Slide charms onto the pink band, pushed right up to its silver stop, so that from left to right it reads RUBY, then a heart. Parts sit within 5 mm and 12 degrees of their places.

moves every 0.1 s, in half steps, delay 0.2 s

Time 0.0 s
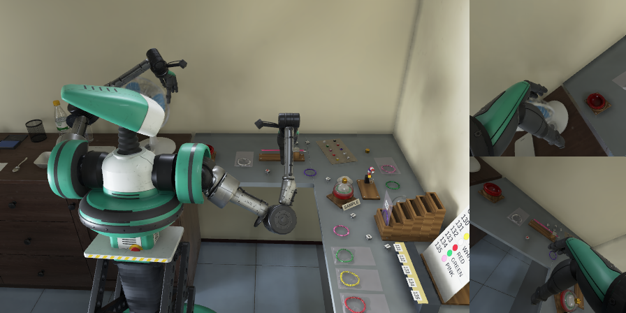C532 R537697578501600499511500599096t515488623i521606624m504606625r487607622l472604602e526710498 L425663650500600500488500401096t515512623i521394624m504394625r487393622l472396602e350653596

hold
Rm500498500
Ri498500500m500481499r500489501l500498501
Ri496500500m500456485r500458494l502476507
Ri495500500m502445462r502437467l506446496
Rm502458456r503449447l507439468
Ri498500500m502482468r502476456l505461455
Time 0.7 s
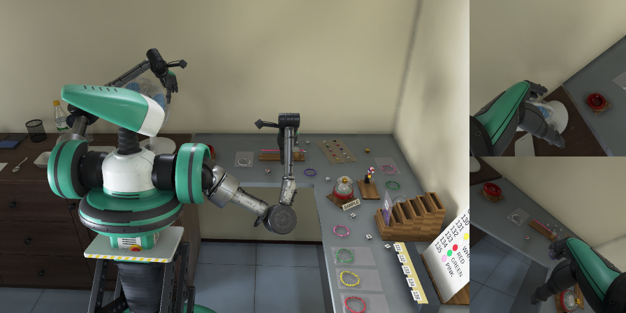C532 R537697578501600499511500599086t515488623i518605624m504573618r487578620l473590608e526710498 L425663650500600500488500401096t515512623i521394624m504394625r487393622l472396602e350653596

Rr501496479l501489465
Rm500499494l500501483
Ri500499500m500500496r500501495
R499506507500498500500t500506501i500494501l501500497
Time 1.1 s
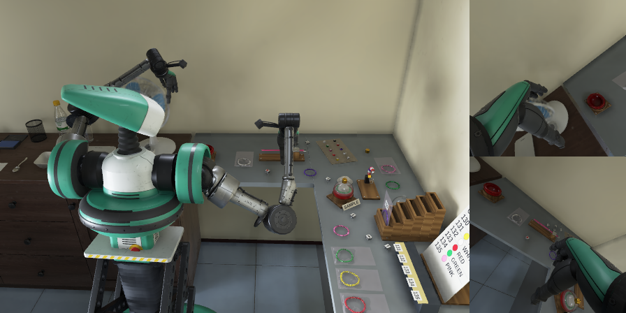C532 R537697578501600499511500599072t515488623i516605624m506544578r490540571l478539565e526710498 L425663650500600500488500401096t515512623i521394624m504394625r487393622l472396602e350653596

R496514520500494500500t500511501i500489501
R493530539500486500500t500512501i499485498r500500499
R490544561500478500500t500511499i499486492
R488556573500464500500t500511494i500487485
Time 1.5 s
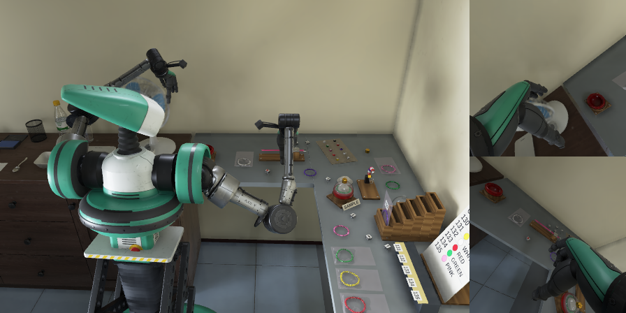C532 R537700580500600499508501600059t515496624i516596625m506544575r490540566l479539560e526710498 L425663650500600500488500401096t515512623i521394624m504394625r487393622l472396602e350653596

R488560578502450499500t500513485i501489485
R488556575503442501500t501511484i502490491
R488550569503440501500t501508488i502490497
R489542559503444501500t501510494i501494499
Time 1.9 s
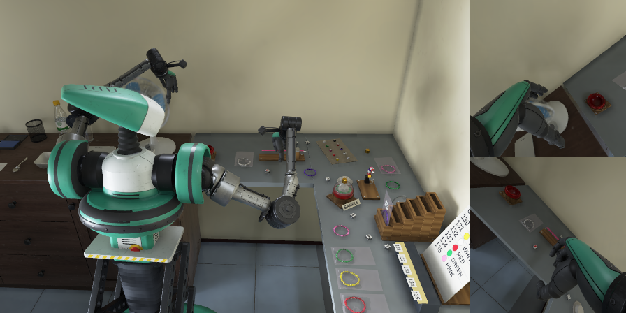C532 R534712596501600499479501598034t516512615i516578609m506544575r490540566l479539560e529706502 L425663650500600500488500401096t515512623i521394624m504394625r487393622l472396602e350653596

R493534548503452501500t500505499i500499499
R495528538503462501500t500507498i501492497m500500498r500500499l500500498
R494522532504470500500t500499500i500498500m500499500r500499500l500500499e512462532 L499498498
R495520530503476501500t500502500i500499501r500499500
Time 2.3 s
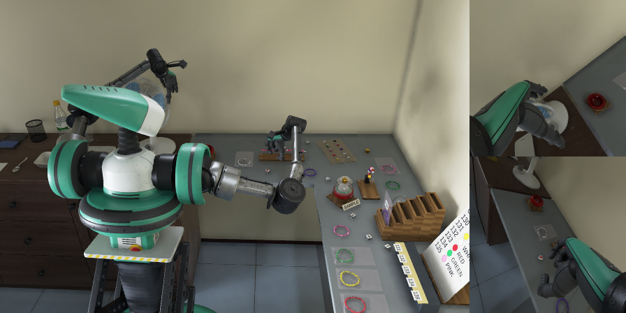C532 R533721607500600499445501583021t517521607i517571607m506544575r490540566l479539560e534696510 L425663650500600500488500401096t515512623i521394624m504394625r487393622l472396602e350653596

R496518529503478501500i499501501m500500501r500500501
R497522530503478501500t500509498i501492497m500500498r500501498l500500499
R495526534502478499500t501501500i500501500m500501500r500501500l500500501
R492530542500478500500
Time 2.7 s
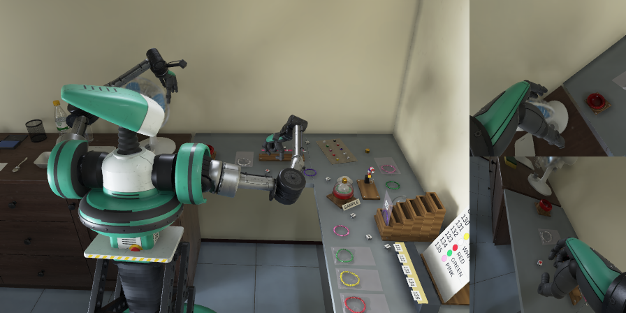C532 R532726613500600500430500572017t516524606i517568607m506543574r490540566l479539559e535692517 L425663649500600500488500401096t515512623i521394624m504394625r487393622l472396602e350653596

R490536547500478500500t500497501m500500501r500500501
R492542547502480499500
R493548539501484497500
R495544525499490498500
